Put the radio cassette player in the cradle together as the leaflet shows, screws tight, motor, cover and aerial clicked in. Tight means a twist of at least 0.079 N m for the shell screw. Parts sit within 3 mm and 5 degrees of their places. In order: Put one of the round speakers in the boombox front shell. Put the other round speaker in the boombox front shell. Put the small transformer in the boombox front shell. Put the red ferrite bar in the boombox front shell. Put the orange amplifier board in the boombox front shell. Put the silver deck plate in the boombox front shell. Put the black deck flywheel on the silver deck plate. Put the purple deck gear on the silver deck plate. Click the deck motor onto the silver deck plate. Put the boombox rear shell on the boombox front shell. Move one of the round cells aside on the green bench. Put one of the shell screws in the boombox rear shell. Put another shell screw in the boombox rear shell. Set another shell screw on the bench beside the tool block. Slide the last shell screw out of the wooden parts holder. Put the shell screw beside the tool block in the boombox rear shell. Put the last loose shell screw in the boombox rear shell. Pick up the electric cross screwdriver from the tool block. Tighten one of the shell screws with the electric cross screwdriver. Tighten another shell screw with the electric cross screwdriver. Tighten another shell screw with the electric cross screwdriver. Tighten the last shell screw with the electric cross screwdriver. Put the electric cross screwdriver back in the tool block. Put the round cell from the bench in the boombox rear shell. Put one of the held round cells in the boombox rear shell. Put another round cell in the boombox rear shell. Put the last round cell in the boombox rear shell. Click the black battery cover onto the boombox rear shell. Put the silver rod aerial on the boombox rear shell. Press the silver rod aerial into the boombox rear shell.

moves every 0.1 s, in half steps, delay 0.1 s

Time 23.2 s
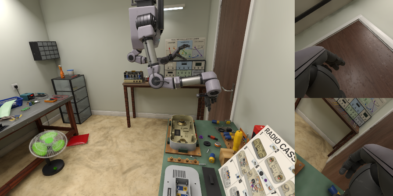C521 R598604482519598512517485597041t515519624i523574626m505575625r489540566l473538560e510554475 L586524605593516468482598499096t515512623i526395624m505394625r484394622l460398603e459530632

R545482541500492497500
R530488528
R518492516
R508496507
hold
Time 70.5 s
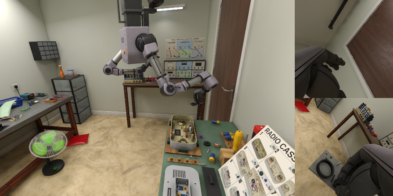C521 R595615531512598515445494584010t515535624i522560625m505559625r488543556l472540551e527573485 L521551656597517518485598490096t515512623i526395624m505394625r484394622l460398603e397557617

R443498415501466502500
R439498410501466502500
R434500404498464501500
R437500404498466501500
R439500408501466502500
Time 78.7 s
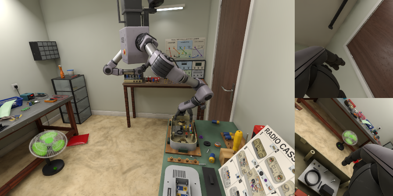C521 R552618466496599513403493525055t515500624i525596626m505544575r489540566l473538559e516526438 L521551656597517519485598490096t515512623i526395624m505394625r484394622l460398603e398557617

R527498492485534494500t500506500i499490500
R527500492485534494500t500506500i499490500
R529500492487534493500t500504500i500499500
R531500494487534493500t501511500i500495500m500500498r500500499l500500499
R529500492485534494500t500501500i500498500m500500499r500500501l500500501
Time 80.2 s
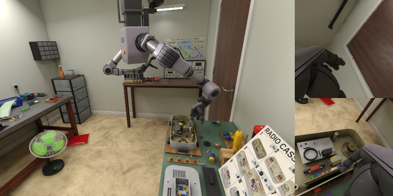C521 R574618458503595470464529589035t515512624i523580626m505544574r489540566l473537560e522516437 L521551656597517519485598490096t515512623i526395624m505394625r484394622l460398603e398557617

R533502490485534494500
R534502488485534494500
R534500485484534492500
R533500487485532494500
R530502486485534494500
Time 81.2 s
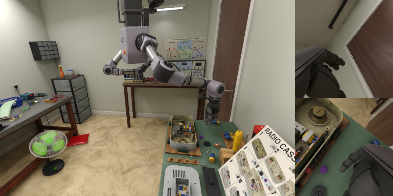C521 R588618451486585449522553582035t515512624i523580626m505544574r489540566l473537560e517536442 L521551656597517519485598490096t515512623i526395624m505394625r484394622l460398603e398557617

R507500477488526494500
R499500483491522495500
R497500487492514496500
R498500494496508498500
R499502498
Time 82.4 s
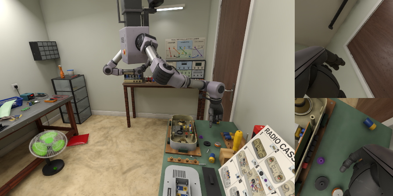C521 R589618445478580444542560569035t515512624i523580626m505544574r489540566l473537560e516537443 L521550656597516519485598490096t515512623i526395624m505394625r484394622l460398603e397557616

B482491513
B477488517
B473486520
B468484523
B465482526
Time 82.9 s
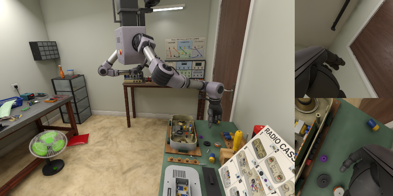C521 R587618444480580443538560571035t515512624i523580626m505544574r489540566l473537560e515538437 L508550650596517524486598489096t515512623i526395624m505394625r484394622l460398603e387557604

B461479529
B457477531
R500498497 B453475534
B451474536
B448472539
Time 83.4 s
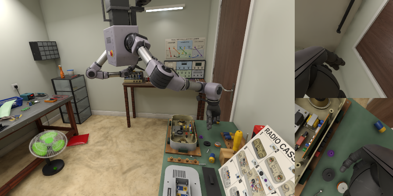C521 R584618439487580441530560574035t515512624i523580626m505544574r489540566l473537560e513538425 L483551636593517534487598488096t515512623i526395624m505394625r484394622l460398603e367557577

B445470541
B442468543
B440467545
B437465546
B436464548
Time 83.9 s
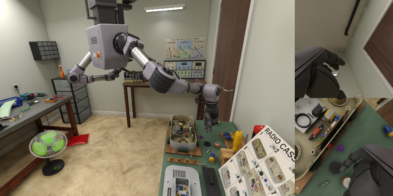C521 R580618432496580440519560578035t515512624i523580626m505544574r489540566l473537560e513537407 L451551612586517548489598486096t515512623i526395624m505394625r484394622l460398603e345557536

B435464548
B435465548
B435464549
B434463549
B434463549
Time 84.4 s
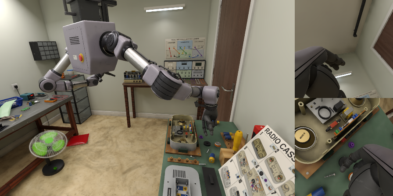C521 R577618424506580440504560580035t515512624i523580626m505544574r489540566l473537560e515537387 L418550577576517562491598484096t515512623i526395624m505394625r484394622l460398603e327557483

B432463550
B433463550
B434463550
B436464548
B437465546
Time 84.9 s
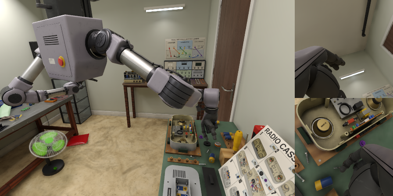C521 R576618413518580442488560579035t515512624i523580626m505544574r489540566l473537560e524537364 L389551531562517576495598483096t515512623i526395624m505394625r484394622l460398603e319557417

B438466545
B440467545
B444470542
B445471541
B448472538
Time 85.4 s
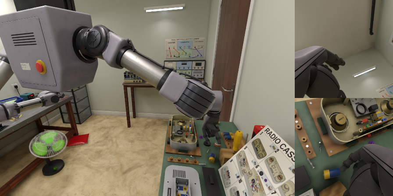C521 R577617405527580446476560576035t515512624i523580626m505544574r489540566l473537560e533537348 L373551491549517586498598482096t515512623i526395624m505394625r484394622l460398603e322557368

B451473536
B455476533
B458478532
B462480529
B466482525
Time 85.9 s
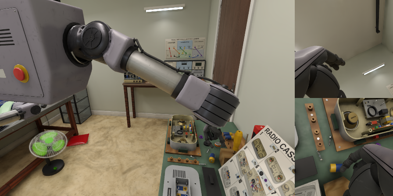C521 R578618399534580450466560573035t515512624i523580626m505544574r489540566l473537560e541537337 L365551458538517591500598482096t515512623i526395624m505394625r484394622l460398603e330557331

B470484522
B474486519
B478489515
B483491512
B488494509
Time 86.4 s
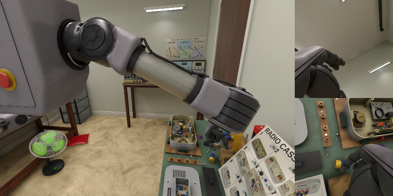C521 R579617396537580453461560570035t515512624i523580626m505544574r489540566l473537560e546537332 L363551440531517593501598482096t515512623i526395624m505394625r484394622l460398603e336557313

B492496506
hold
hold
hold
hold
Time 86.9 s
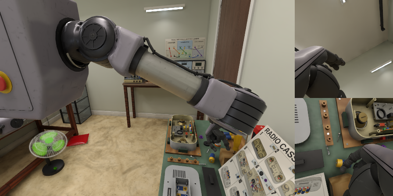C521 R580618395538580454460560570035t515512624i523580626m505544574r489540566l473537560e547537330 L362551436530517594502598482096t515512623i526395624m505394625r484394622l460398603e338557308

hold
hold
hold
R501502504503506500500
R502504512504512499500
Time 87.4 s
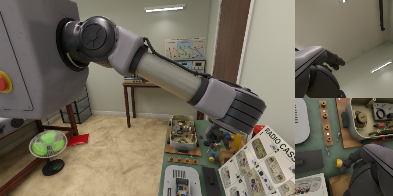C521 R580618395537580454461559571035t515512624i523580626m505544574r489540566l473537560e547537330 L362551436530517594502598482096t515512623i526395624m505394625r484394622l460398603e338557308

R501506517509518498500
R502510522512524498500
R504510525513528497500
R502512529516532498500
R502512529516534498500
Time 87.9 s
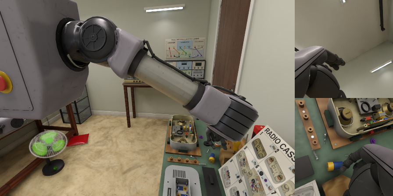C521 R580620401528585455480551583035t515512624i523580626m505544574r489540566l473537560e544543332 L362551436530517594502598482096t515512623i526395624m505394625r484394622l460398603e338557308

R504512528516534498500
R504512530516534498500
R504512530516534498500
R502512529516532498500
R502512529516532498500
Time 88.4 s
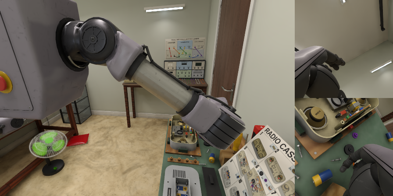C521 R581623408517590459506540591035t515512624i523580626m505544574r489540566l473537560e541549334 L362551436530517594502598482096t515512623i526395624m505394625r484394622l460398603e338557308

R503512526516534498500
R501512527515534496500
R502512529515532496500
R502514529516532498500
R504512528516534498500
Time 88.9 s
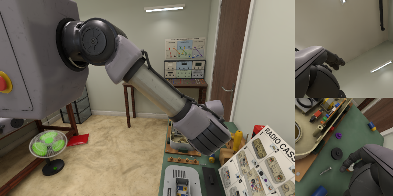C521 R581627416508595468535527590035t515512624i523580626m505544574r489540566l473537560e536556337 L362551436530517594502598482096t515512623i526395624m505394625r484394622l460398603e338557308

R503512526516534498500
R501512527515532496500
R501514527515532496500
R501512527516534498500
R501512527516534498500
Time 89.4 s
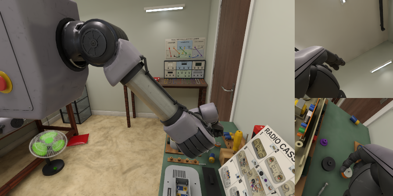C521 R581630424502598480561514578035t515512624i523580626m505544574r489540566l473537560e529563342 L362551436530517594502598482096t515512623i526395624m505394625r484394622l460398603e338557308

R502512529516534498500
R501514527516534498500
R500512526515532496500
R501512524513530497500
R501510520510524497500
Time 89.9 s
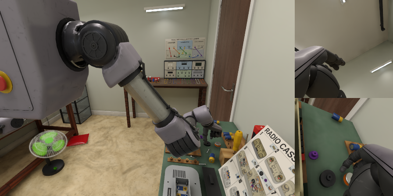C521 R582634432500600495584502554035t515512624i523580626m505544574r489540566l473537560e521570351 L362551436530517594502598482096t515512623i526395624m505394625r484394622l460398603e338557308

R501506517509518498500
R500506510506514498500
R502504509504512499500
hold
R500500503502502499500
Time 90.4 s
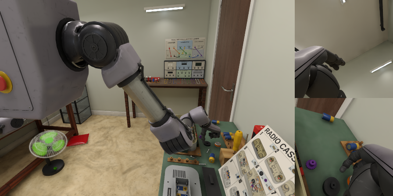C521 R582635435501600500590499544035t515512624i523580626m505544574r489540566l473537560e518572355 L362551436530517594502598482096t515512623i526395624m505394625r484394622l460398603e338557308

hold
hold
hold
R500502500500496500500
R500504500500490500500
R500506500500482500500
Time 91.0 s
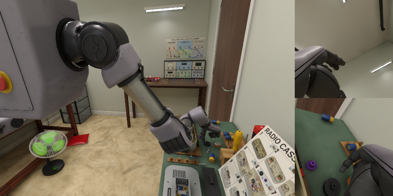C521 R582635436502600501590498544035t515512624i523580626m505544574r489540566l473537560e518572355 L362551436530517594502598482096t515512623i526395624m505394625r484394622l460398603e338557308

R502508499500474500500
R502510499501472502500
R501510502501474502500
R501516502500482500500
R498522501500490500500
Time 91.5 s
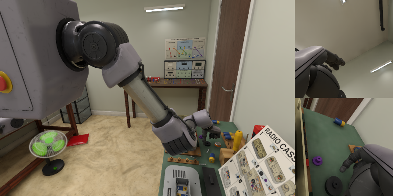C521 R582638436501600501577498564035t515512624i523580626m505544574r489540566l473537560e520571352 L362551436530517594502598482096t515512623i526395624m505394625r484394622l460398603e338557308

R498522501
R500520500
hold
R500504500
R499502498t500501500
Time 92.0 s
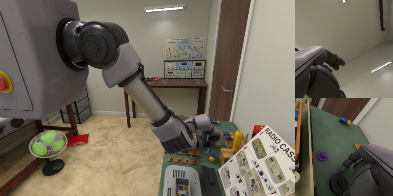C521 R582642436501600501576498566035t515512624i523580626m505544574r489540566l473537560e519571354 L362551436530517594502598482096t515512623i526395624m505394625r484394622l460398603e338557308

Rt500504500i500496500
Rt500506500i500494500
Rt500505500
Ri499493500
Rt500504500i499493500
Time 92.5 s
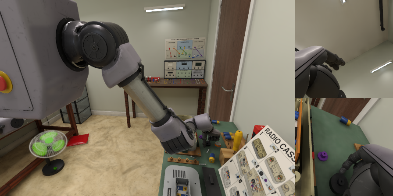C521 R582642436501600501576499566030t515515624i523574626m505544574r489540566l473537560e519571354 L362551436530517594502598482096t515512623i526395624m505394625r484394622l460398603e338557308

Rt500504500i499493500
Rt500505500i499492499
Rt500505500i500495500
Ri499495499
Rt501510498i499490497m500500498r500500498l500500498
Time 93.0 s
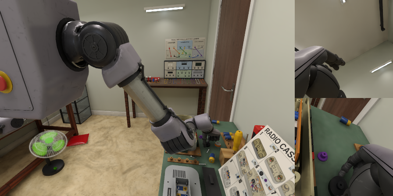C521 R582642436501600501576499566025t515516625i522567626m505544574r489540566l473537560e519571354 L362551436530517594502598482096t515512623i526395624m505394625r484394622l460398603e338557308

Rt501516497i499485495m500500497r500500497
Rt501517497m500500497r500500497l500500497
Ri499485495m500500497r500500497
Rm500500497r500500497l500500498
Rm500500497r500500497l500500498
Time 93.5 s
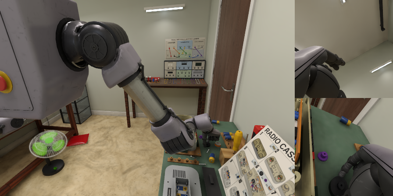C521 R582642436501600501576499565023t514517624i522565626m505544570r489540561l473538556e519571354 L362551436530517594502598482096t515512623i526395624m505394625r484394622l460398603e338557308

Rm500500497r500500497l500500498
hold
R500494500t503517497m500500497r500501498l500501498
R500482500
R493460508t503515498i499488496m500500497r500501498l500501498
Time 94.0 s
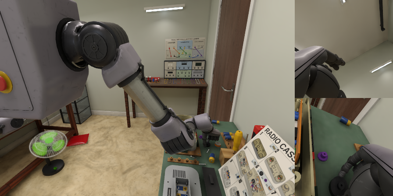C521 R582641436501600501576499565023t514517624i522565626m505544565r488541558l473538553e519571353 L362551436530517594501598482096t515512623i526395624m505394625r484394622l460398603e338557308

R481436518t502509499i499492498m500501498r500501498l500501498
R470420526r500502499
R464412531t502511499i499490498l500501499
R459412538t502512499i499488497
R448420547t502514498i499487496
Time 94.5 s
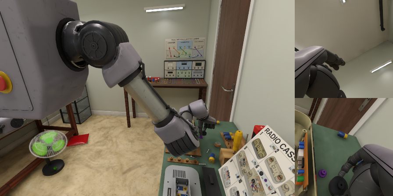C521 R575623441501600502576498565023t514517624i522566626m505545563r488543556l472540551e522570350 L362551436530517594502598482096t515512623i526395624m505394625r484394622l460398603e338557308

R437440555t503515497i499485495
R427466563t503517497i499484495
R421492568
R421514568t502516497
R427534563
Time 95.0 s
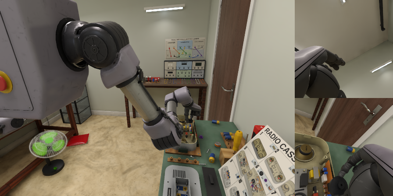C521 R558613457501600501576498565023t515517624i522565626m505545563r488543556l472540551e511574362 L362551436530516594502598482096t515512623i526395624m505394625r484394622l460398603e338557308

R437548555
R448554547
R459552535
R475542523
R491528507
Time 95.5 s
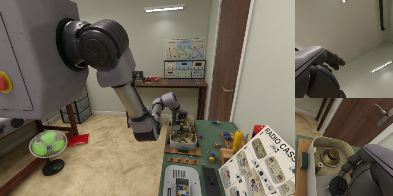C521 R543626470501600501576499565023t514517624i522565626m505545563r488543556l472540551e493577378 L362550436530516594502598482096t515512623i526395624m505394625r484394622l460398603e338557308

R498518501
hold
hold
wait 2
R502500503
R502500506502500499500
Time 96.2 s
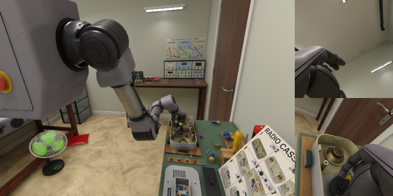C521 R543628470501600501576498565023t514517624i522565626m505545563r488543556l472540551e493577378 L362551436530517594502598482096t515512623i526395624m505394625r484394622l460398603e338557308

R502500509
R501500507503500500500
hold
Rt504516498
hold
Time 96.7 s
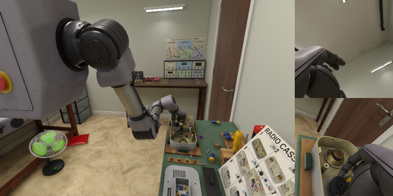C521 R543629472501600503576497565023t514517624i522565626m505545563r488543556l472540551e493577379 L362551436530517594502598482096t515512623i526395624m505394625r484394622l460398603e338557308

hold
R500504500499500498500
R500508500
R498510501
R498508501
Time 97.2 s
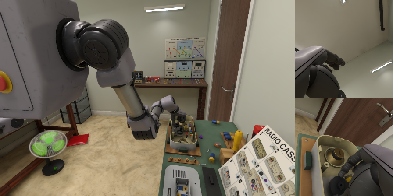C521 R543629472502600502576497565023t515517625i522565626m505545563r488543556l472540551e493577379 L362551436530517594502598482096t515512623i526395624m505394625r484394622l460398603e338557308

R500504500
hold
hold
R500508500
R500516500
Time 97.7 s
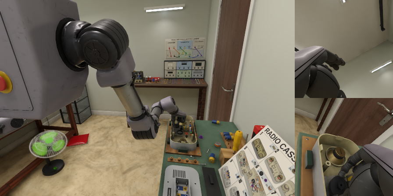C521 R543631472502600502576497565023t515517625i522565626m505545563r488543556l472540551e492577379 L362551436530517594502598482096t515512623i526395624m505394625r484394622l460398603e338557308

R500518500
R500514500
R500508500t502517497
hold
R500502500
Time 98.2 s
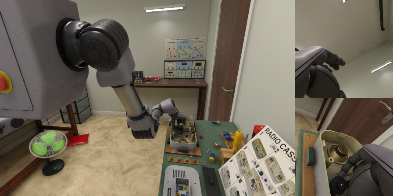C521 R543634472502600502576497565023t515517625i522565626m505545563r488543556l472540551e492577380 L362551436530517594502598482096t515512623i526395624m505394625r484394622l460398603e338557308

hold
hold
Rt501508499i499492498
Rt501500500i500499500
Rt500499500i500501500
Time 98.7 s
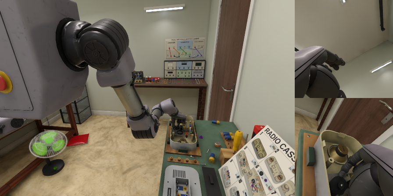C521 R543634472502600502576497565024t515516625i522566626m505545563r488543556l472540551e492577380 L362551436530517594502598482096t515512623i526395624m505394625r484394622l460398603e338557308

hold
Rt500499500i500501500
hold
Rt500495500i500504500
hold
Rt500495500
Rt500496500
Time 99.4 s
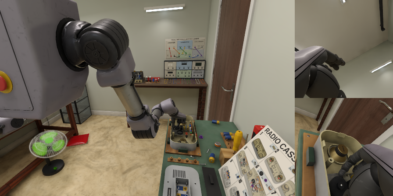C521 R543634472502600502576497565030t515513625i523571626m505545563r488543556l472540551e492577380 L362551436530517594502598482096t515512623i526395624m505394625r484394622l460398603e338557308

hold
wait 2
R499490498i500499500
R500474497t500502500i500496499m500499511r500497510l501498509
R512456493502498499500t500507500
R527444486t500511500
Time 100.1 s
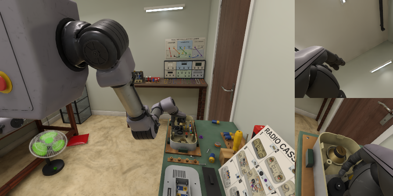C521 R544629471502600503575497566029t515512625i522568626m505543572r489540564l473538558e493577378 L362550436530517594501598482096t515512623i526395624m505394625r484394622l460398603e338557308

R545436477500494500500t500512500
R559432468500492500500t500502500i500497500
R572440458500490500500t500505499i499493499m500500499r500500499l500500498
R578460453500490500500t500502500i500501500m500500501r500500501l500500499
R582494453502490499500t500502500i500501500m500500501r500500501
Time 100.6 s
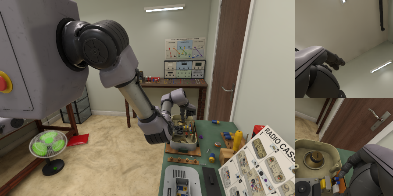C521 R557615463502600503571496570016t515522624i522563625m505544574r489540566l473538559e505575371 L362551436530517594501598482096t515512623i526395624m505394625r484394622l460398603e338557308

R578528456502490499500t500502500i500504500l500500501
R569554461500490500500t500502500i500502500
R558564467500492500500r500500499
R546560474502494499500
R534550478502496499500
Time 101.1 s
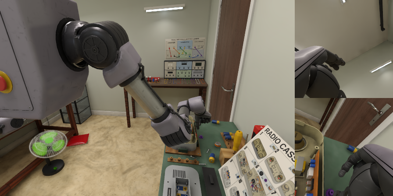C521 R577626452502600504564495576016t515525624i522568625m505544575r489540566l473538560e519570361 L362551436530517594502598482096t515512623i526395624m505394625r484394622l460398603e338557308

R522534485502496499500
R514520492
hold
R503504500
hold
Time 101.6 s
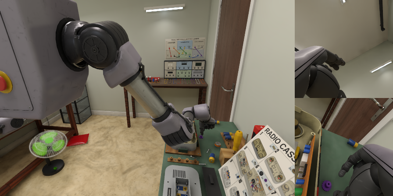C521 R580632450503600505563495577016t515525624i522568625m505544575r489540566l473538560e520570362 L362551436530517594502598482096t515512623i526395624m505394625r484394622l460398603e338557308

R500500500
hold
hold
R497512505
R493526511
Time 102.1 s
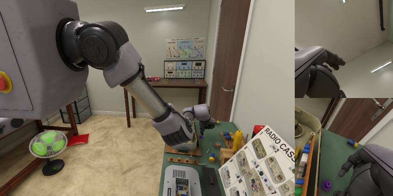C521 R580633450503600505563495577016t515525624i522568625m505544575r489540566l473538560e519570362 L362551436530517594502598482096t515512623i526395624m505394625r484394622l460398603e338557308

R493536513
R494540512
R498532507
R497524502
R499514498
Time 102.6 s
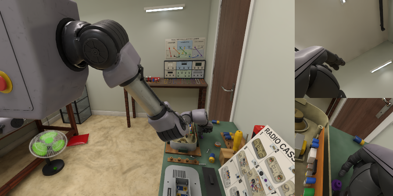C521 R579641453503600505563495577016t515525624i522568625m505544575r489540566l473538560e516570369 L362551436530517594502598482096t515512623i526395624m505394625r484394622l460398603e338557308

R500504500
hold
Rt500502500
Rt500505500i500496500
hold
Rt500505500i500496500
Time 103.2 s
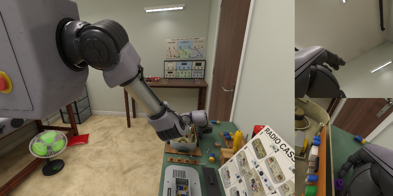C521 R579642453503600505563495577012t515528624i522566625m505544575r489540566l473538560e516570369 L362551436530517594502598482096t515512623i526395624m505394625r484394622l460398603e338557308

Rt500504500i500496500
Rt500504500i500496500
Rt500504500i500496500
Rt500504500i500496500
Rt500505500i500498500
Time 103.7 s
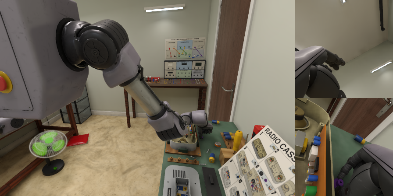C521 R579642453503600505563494577003t515534625i522560626m505544575r489540566l473538560e516570369 L362551436530517594502598482096t515512623i526395624m505394625r484394622l460398603e338557308

Rt500505500i500501500
Rt500503499i500496499m500500499
Rt501506498i499491497m500500498r500500499l500500499
Rt501509496i499486495m500500497r500500497l500500497
Rt502511496m500500497
